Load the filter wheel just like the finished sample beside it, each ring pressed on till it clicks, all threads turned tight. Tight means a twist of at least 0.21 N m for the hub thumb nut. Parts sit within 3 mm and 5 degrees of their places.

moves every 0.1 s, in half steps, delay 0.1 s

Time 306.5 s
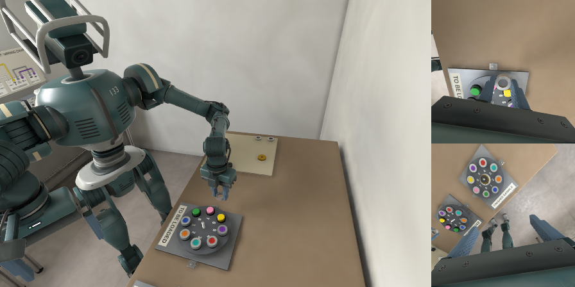C534 R421599307500600500422500438110e348560309 L492652383499600501588501452032e493607457

L499522448
L501522470497498500500
L500516487
hold
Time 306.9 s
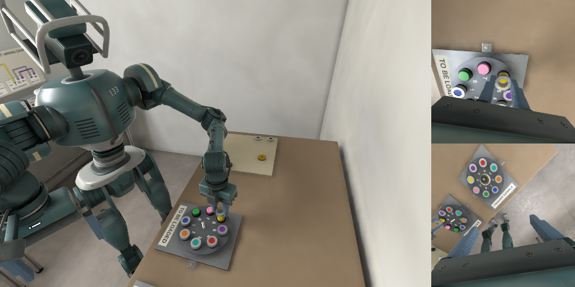C534 R421599307500600500422500438110e348560309 L491656372500600501588501453032e489607446

L500502500
hold
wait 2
L502506501
L500510503
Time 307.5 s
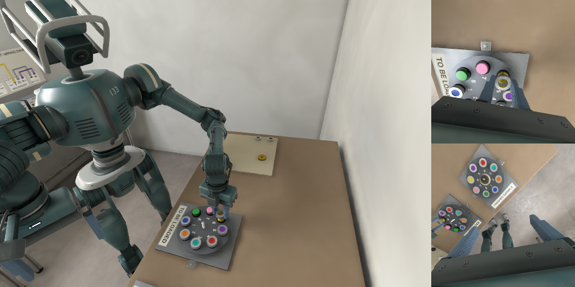C534 R421599307500600501422500438110e348560309 L491657371499600500589500453032e489608446

L500512503
L500510500
L500512500
L498514499
